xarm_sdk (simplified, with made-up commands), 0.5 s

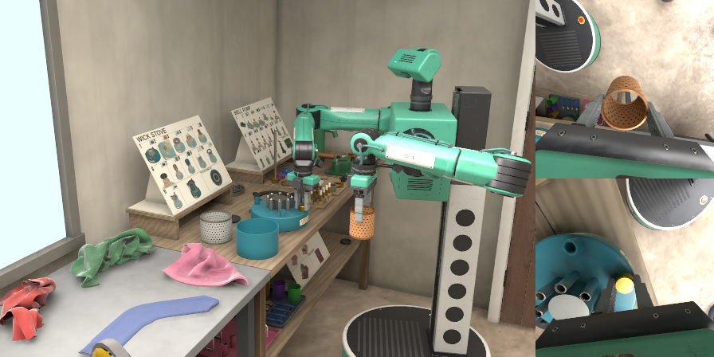R 452 113 860, 0 0 -100, -89 45 0, 29. L 238 504 993, -1 0 -100, 26 97 0, 68. Base. Camera 256 2037 1570, 16 -94 -30, -99 -17 0
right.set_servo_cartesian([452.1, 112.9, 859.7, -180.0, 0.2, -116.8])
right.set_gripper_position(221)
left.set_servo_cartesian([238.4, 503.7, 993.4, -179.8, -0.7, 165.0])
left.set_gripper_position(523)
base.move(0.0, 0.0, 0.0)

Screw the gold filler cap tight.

right.set_servo_cartesian([452.2, 112.7, 859.9, -179.9, 0.2, -175.9])
right.set_gripper_position(0)
left.set_servo_cartesian([238.3, 503.5, 993.7, -179.8, -0.7, 165.0])
left.set_gripper_position(447)
base.move(0.0, 0.1, 0.0)
